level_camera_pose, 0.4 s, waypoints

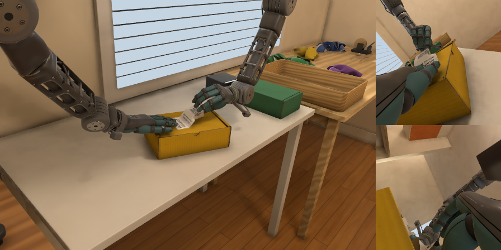R 55 412 909, -83 39 -40, -4 -75 -66, 23, tips 15 28 125, 21 66 126, 4 66 125, -12 66 122. L -91 503 830, 27 94 22, -71 35 -61, 29, tips 55 -104 74, 27 -143 97, 4 -154 101, -18 -145 97. Base. Camera 1271, 2 46 89, 100 -4 0
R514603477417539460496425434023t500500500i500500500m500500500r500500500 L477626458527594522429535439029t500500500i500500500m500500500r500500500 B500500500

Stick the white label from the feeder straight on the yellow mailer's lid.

R530598483417539460496425434023i500501500 L477628457523596518427529438014i499503503m500513513r500505506
